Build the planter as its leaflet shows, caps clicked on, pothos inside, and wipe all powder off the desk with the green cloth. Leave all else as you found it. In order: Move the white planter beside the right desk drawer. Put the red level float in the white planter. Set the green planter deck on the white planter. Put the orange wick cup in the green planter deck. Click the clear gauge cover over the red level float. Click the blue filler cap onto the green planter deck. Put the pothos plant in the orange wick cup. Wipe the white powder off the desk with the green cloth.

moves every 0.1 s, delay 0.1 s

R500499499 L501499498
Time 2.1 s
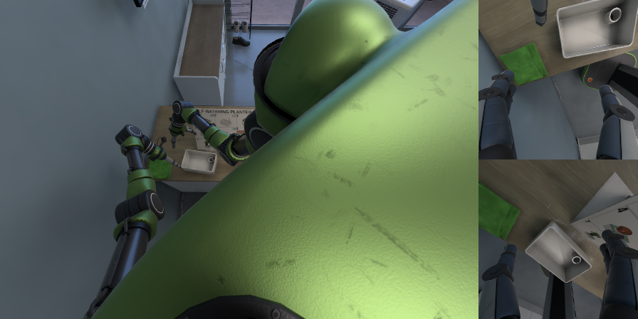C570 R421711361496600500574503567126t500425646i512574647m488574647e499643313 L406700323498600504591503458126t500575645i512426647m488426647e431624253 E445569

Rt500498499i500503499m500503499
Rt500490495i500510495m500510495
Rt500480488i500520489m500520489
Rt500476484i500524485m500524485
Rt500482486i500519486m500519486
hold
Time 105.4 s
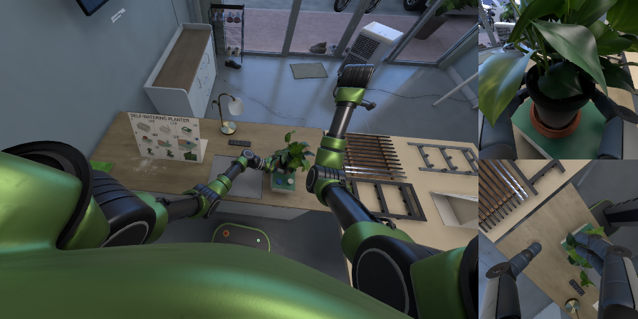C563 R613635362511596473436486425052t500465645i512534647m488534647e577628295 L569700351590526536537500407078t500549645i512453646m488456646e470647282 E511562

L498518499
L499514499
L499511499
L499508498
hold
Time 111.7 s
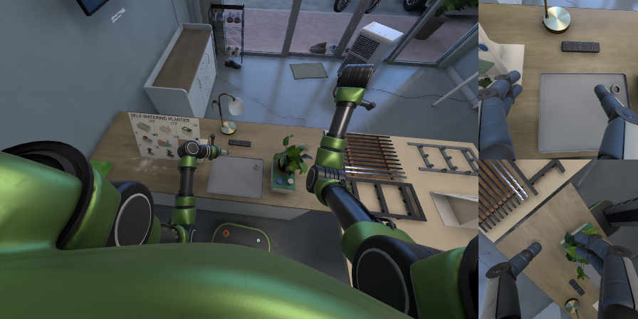C563 R613635362511596473436486425052t500465645i512534647m488534647e577628295 L473690364511582556598500481114t500566645i512435647m488435646e452654250 E511562

B501523510
L497500500 B502535516
L495501501 B502546521
B502555526
B502562528
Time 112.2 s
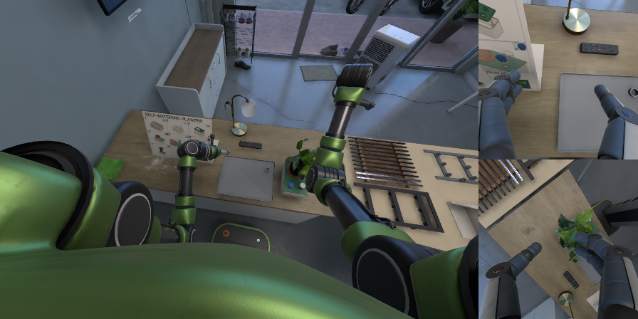C563 R612636363511596473436486425052t500465645i512534647m488534647e578628294 L472690364511582556598500481114t500566645i512435647m488435646e453654250 E511562

B502566530
B503566530
B502564530
B502560528
B502554525
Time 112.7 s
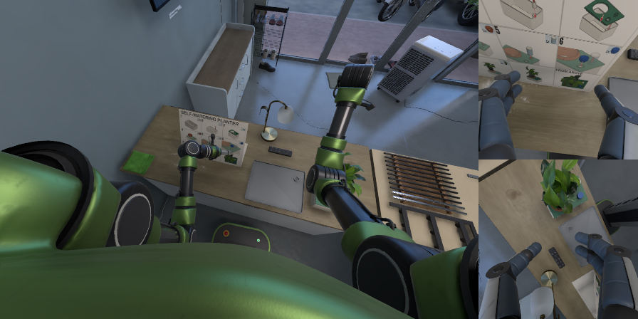C563 R613635362512595473436486425052t500465645i512534647m488534647e581628293 L474690364511582556598500481114t500566645i512435647m488435646e456654249 E511562

B502545520
B502534516
B501522510
B501510505
B502508504
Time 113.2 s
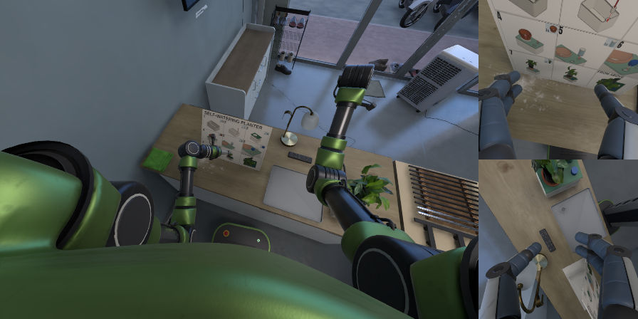C563 R614635362512595473436486425052t500465645i512534647m488534647e580628294 L475690364511582556598499481114t500566645i512435647m488435646e455654249 E511562

B505516509
B508530515
B511542521
B514552526
B515560530
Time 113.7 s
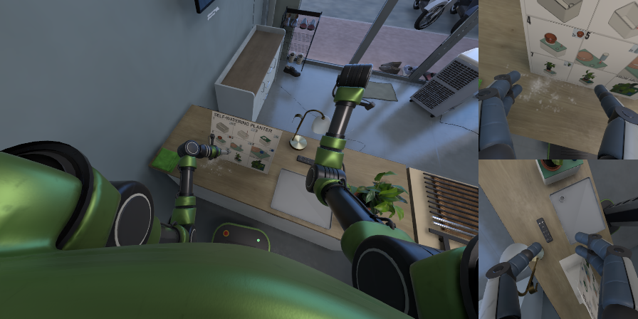C563 R611636363511596473436486425052t500465645i512534647m488534647e573628297 L471689365510582557598501481114t500566645i512435647m488435646e449654251 E511562

B516564532
B516565533
B516563533
B515560531
B514554527
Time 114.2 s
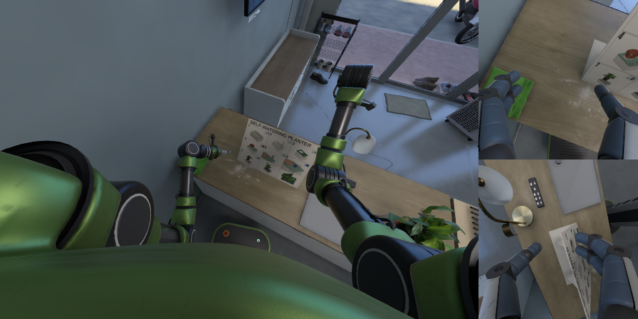C563 R613635362511596473436486425052t500465645i512534647m488534647e581628292 L474690364511582556598500481114t500566645i512435647m488435646e455654248 E511562

B512545523
B509534518
B506521511
hold
hold
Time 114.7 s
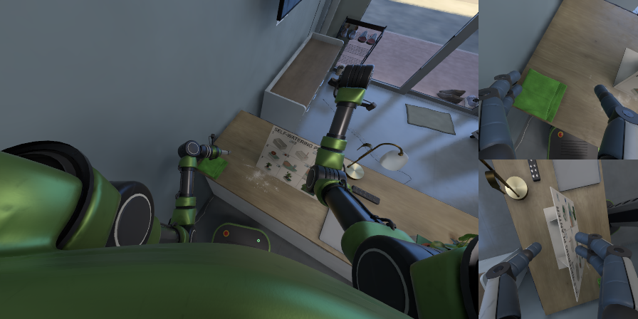C563 R614635361512595472436486425052t500465645i512534647m488534647e580628293 L475690363512582556598499481114t500566645i512435647m488435646e455654248 E511562

hold
hold
hold
hold
hold
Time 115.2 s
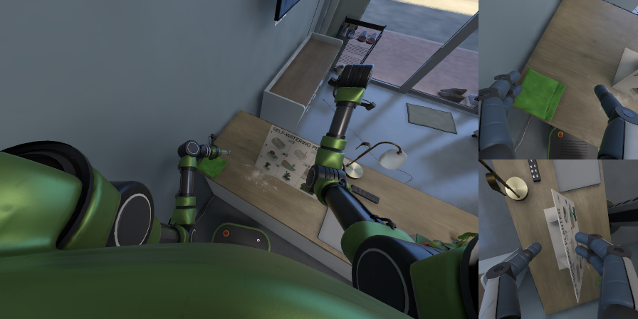C563 R613635362511596473436486425052t500465645i512534647m488534647e576628295 L473690364511582556598500481114t500566645i512435647m488435646e452654250 E511562

hold
hold
hold
hold
hold
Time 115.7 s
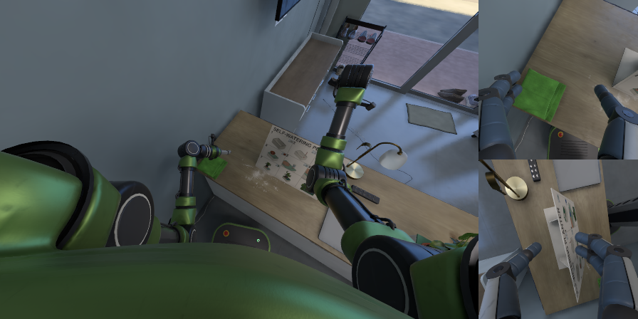C563 R613635362511596473436486425052t500465645i512534647m488534647e577628295 L473690364511582556598500481114t500566645i512435647m488435646e452654250 E511562

hold
R499500499 L499500499
R500505499e500505501 L500505499e500506501
R500513498e500513501 L500513499e500514501
R500523498e500522500 L500523499e500522501
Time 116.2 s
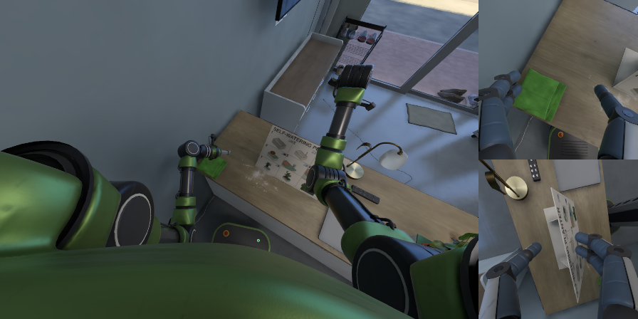C563 R613636362511596473436486425052t500465645i512534647m488534647e577628295 L474690364511582556598500481114t500566645i512435647m488435646e452653250 E511562

R500531499e500528499 L500531499e500527501
R500533499e500530499 L500533499e500529501
R500532499e500530500 L500532499e500529501
R500528499e500528501 L500528499e500529501
R499522499e501526503 L500523499e500529502
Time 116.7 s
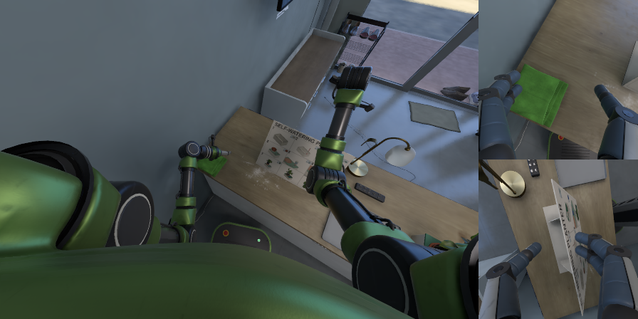C563 R613637362511596473436486425052t500465645i512534647m488534647e577628294 L474691364511582556598500481114t500566645i512435647m488435646e452653250 E511562

R499514499e501518504 Le500521502
R499506499
hold
hold
L499500499
hold
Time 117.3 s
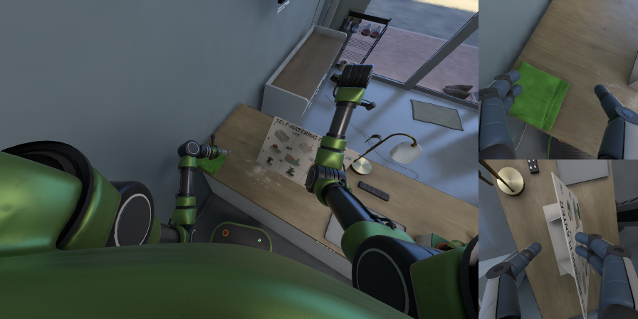C563 R613635362511596473436486425052t500465645i512534647m488534647e577628295 L474690364511582556598500481114t500566645i512435647m488435646e452654250 E511562

hold
R492504502500498500500 L493505499500498501500t500490500i500508500m500509500
R483509505500496500500 L485511498500496502500t500487500i500512500m500512500
R469517510500493500500 L474520497500493503500t500488500i500512500m500512500
R461521513500491500500 L467525496501492504500t500496501i500503501m500503501
R460521514500491500500 L467525496501492504500t500488501i500509501m500509501
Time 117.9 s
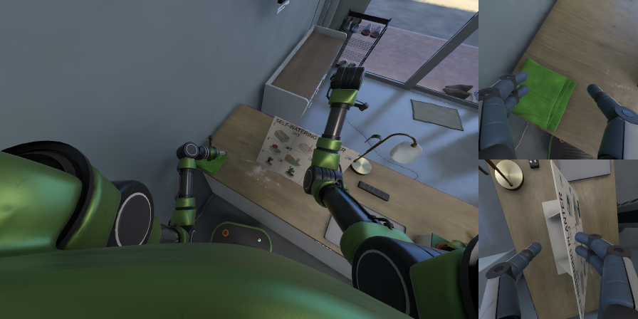C563 R607639364513596473439486422052t500465645i512534647m488534647e575629295 L469693364507582557599502485090t500554645i512447647m488447646e452654249 E511562

R465519511500492501500 L471522496501493504500t500496500i500502500m500503500
R475514508501494501500 L479515498500495503500t500490500i500508500m500508500
R483509505501496501500 L486511498500496503500t500504499i500499499m500498499
R491505503 Lt500505500
hold
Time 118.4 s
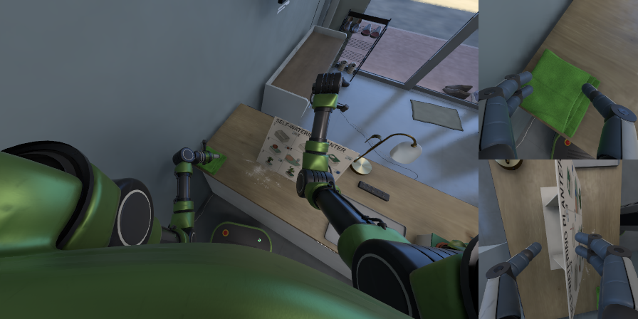C563 R596645369515596475447486416052t500465645i512534647m488534647e569631293 L459701363499582557600506493079t500548646i512451647m488452647e453653246 E511562

L499500499m500498500
Li500499500
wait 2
R499505495t500505500i500495500m500495500
R497512492
R495519489500499499500t500505500i500495500m500495500
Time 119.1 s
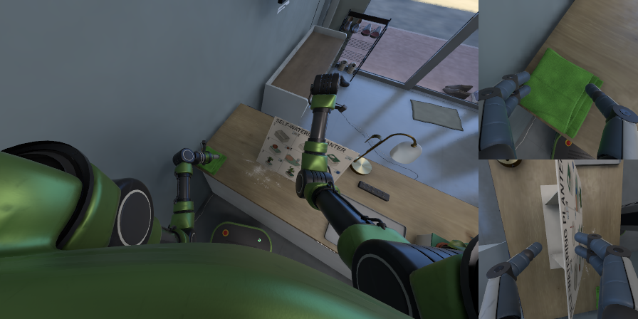C563 R595646369514596475447486416048t500467646i512532647m488532647e568632293 L458701363498582557600507494085t500552646i512449647m488449647e453653246 E511562

R494522489t500504499i500497499
R495522490t500511497i500492498m500492498
R496522492500500500500t500501500i500499500m500499500
R497519494t500497501
R498514495i500503501
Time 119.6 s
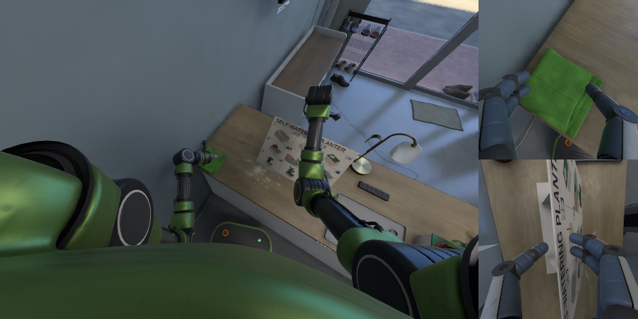C563 R593655365515596475448486416034t500475644i512526646m488526646e567636287 L458701363498582557600507494085t500552646i512449647m488449647e453653246 E511562

R499508497
hold
hold
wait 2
Rt500505500i500495500m500495500
hold
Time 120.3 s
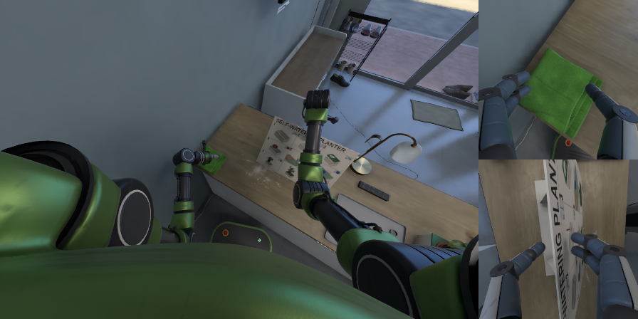C563 R593658364515596475448486416040t500471645i512528647m488528647e566638285 L458701363498582557600507494085t500552646i512449647m488449647e453653246 E511562

Rt500505500i500495500m500495500
Rt500505500i500495500m500495500
Rt500505500i500495500m500495500
Rt500505500i500495500m500495500
Rt500505500i500495500m500495500
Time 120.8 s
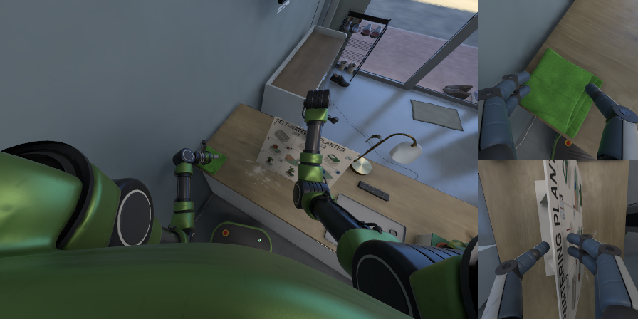C563 R593658364515596475448486416025t500478645i512520647m488520647e566638285 L458701363498582557600507494085t500552646i512449647m488449647e453653246 E511562

Rt500505500i500495500m500495500
Rt500505500i500495500m500495500
Rt500505500i500495500m500495500
Rt500505500i500495500m500499500
Rt500505500i500495500
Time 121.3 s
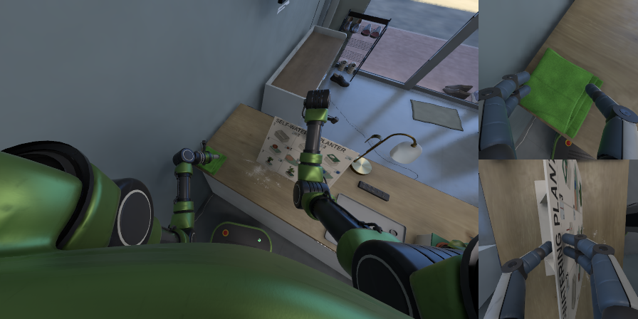C563 R593658364515596475448486416011t500486645i512513647m488514647e566637285 L458701363498582557600507494085t500552646i512449647m488449647e453653246 E511562

R500500499t500505500i500499500
Rt500505500
Rt500501499i500498499m500498499
Rt500504498i500493498m500494498
R502496502t500511494i500487495m500488496
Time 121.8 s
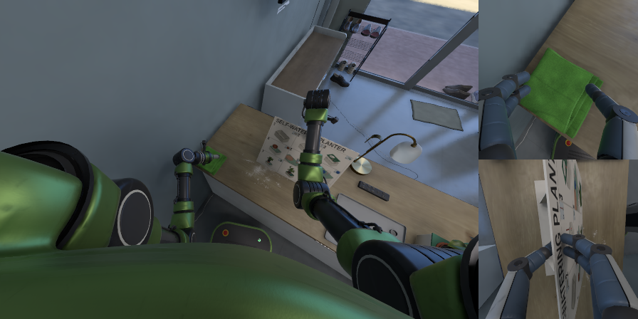C563 R593658364515596475448486416004t500492645i512511647m488514647e566638285 L458701363498582557600507494085t500552646i512449647m488449647e453653246 E511562

R505490508t500518489i500483492m500484493
R509483515
R512477521t500518490m500486494
R515475526
R517475530i500485493
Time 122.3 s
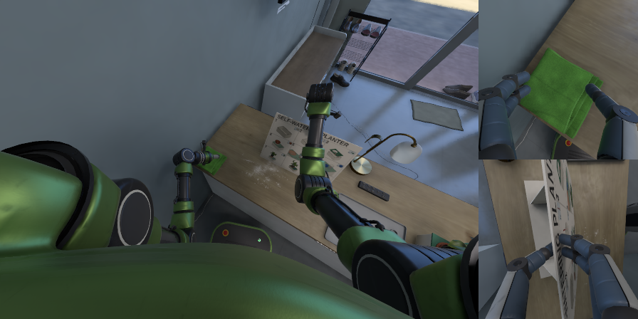C563 R595653369515596474448486416000t500494644i512508646m488511646e567634289 L458701363498582557600507494085t500552646i512449647m488449647e453653246 E511562

R519479534
R521485538501499500500
R521492538502499500500
R520498534503499499500t500515492i500484493m500485493
R517502529505500497500
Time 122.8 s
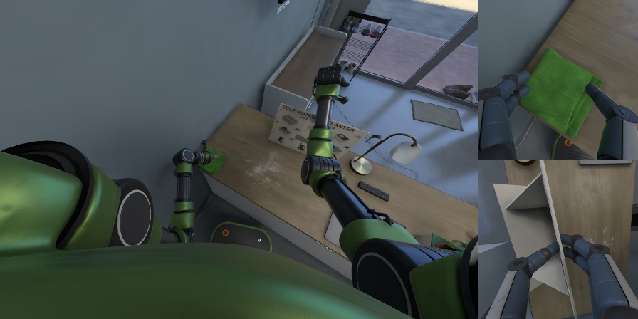C563 R603647383515596475448486416000t500496643i512509646m488511646e572623301 L458701363498582557600507494085t500552646i512449647m488449647e453653246 E511562

R516504525507500496500
R515505524508500495500
R516506525509500495500
R516507526509500495500
R517508526509500495500
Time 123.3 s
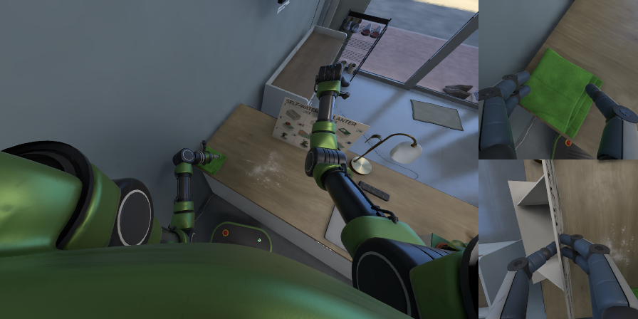C563 R610650394520596483448496415000t500495643i512509646m488511646e574617306 L458701363498582557600507494085t500552646i512449647m488449647e453653246 E511562

R517511525509500495500
R517513524509500495500
R516515522508500495500
R514516519508500495500
R512516515507500496500i500487494m500486494
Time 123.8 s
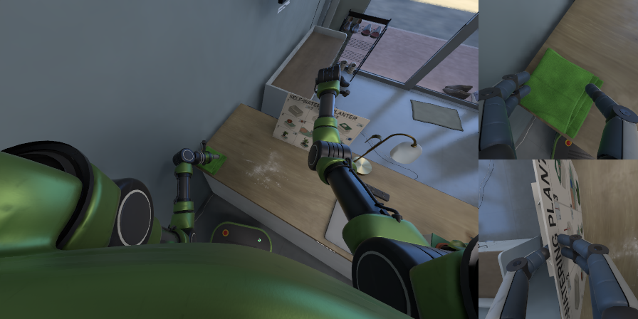C563 R616653406526596494448509415000t500492645i512507646m488511645e576612309 L459701363498582557600507494085t500552646i512449647m488449647e453653246 E511562

R510514511505500497500
R507512506504500498500i500489495m500487495
R505510502
hold
hold
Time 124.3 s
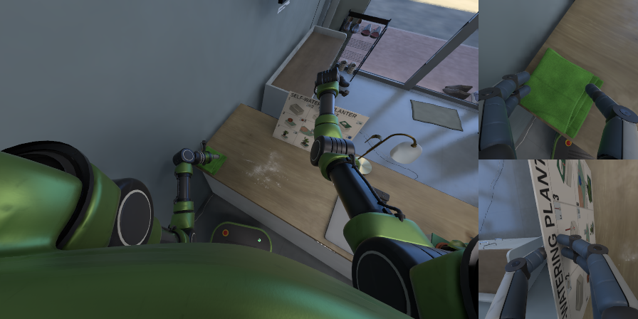C563 R619655411529596499449514415002t500489646i512506645m488511645e577608312 L459701363498582557600507494085t500552646i512449647m488449647e453653246 E511562

Rt500522488i500490495m500487496
hold
L500500499
R501504497 L500507500
R500501498 L501514500
R500500498 L501521500
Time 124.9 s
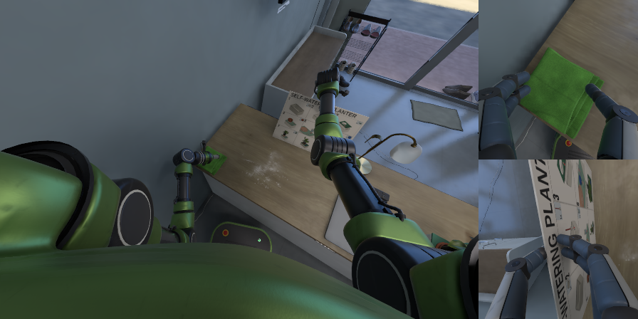C563 R619655411528596498449514415002t500490646i512506645m488511645e577608312 L458702363498582557600507494085t500552646i512449647m488449647e453653246 E511562

L501524500
L500522500
L500519500
L500516500
L500513499
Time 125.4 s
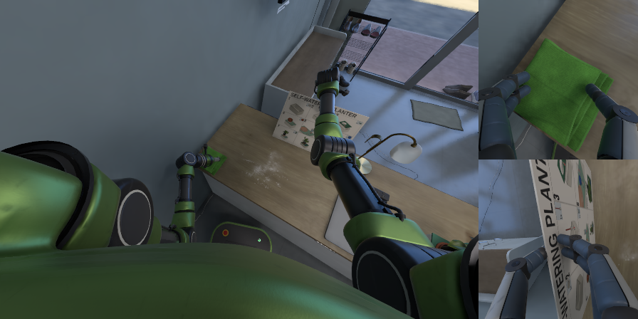C563 R619655411528596498449514415002t500490645i512507645m488511645e577608312 L458711363498582557600507494085t500552646i512449647m488449647e453654247 E511562

hold
Rt500523488i500490496m500487496 L500504499
hold
hold
hold
Lt500496500i500505500m500505500
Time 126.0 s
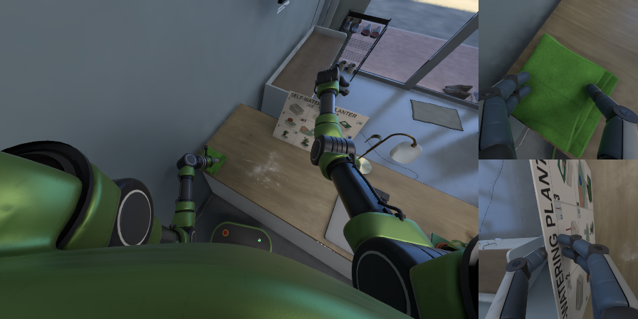C563 R619655411528596498449514415002t500490645i512507646m488512645e577608312 L458714363498582558600507494086t500552646i512449647m488449647e453654247 E511562

hold
Lt500496500i500505500m500505500
Lt500495500i500505500m500506500
Li500505500
Lt500495500i500505500m500506500
Lt500495500i500505500m500506500
